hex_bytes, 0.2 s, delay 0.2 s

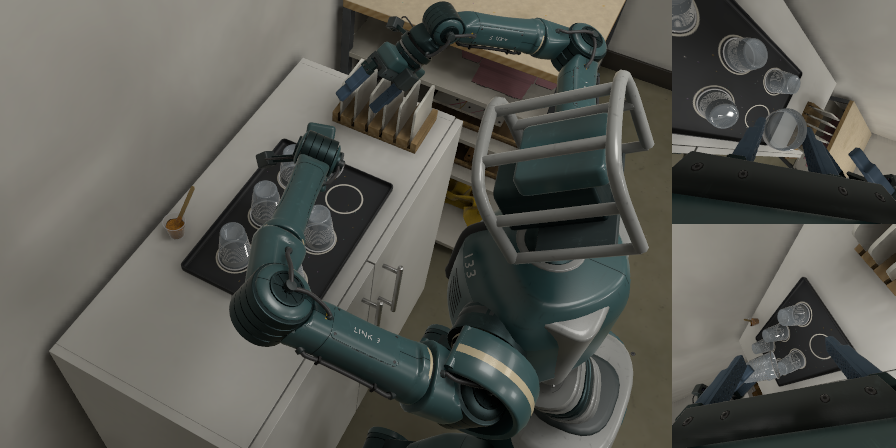R 76 994 1040, -68 71 -21, 57 68 45, 110. L -7 1014 902, -2 77 63, 15 -62 77, 51. Base. Camera 2002, 2 80 60, 100 -3 0

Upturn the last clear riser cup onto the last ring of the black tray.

84D9426CB7188CF6980007428E985A91687097F8D4800800800
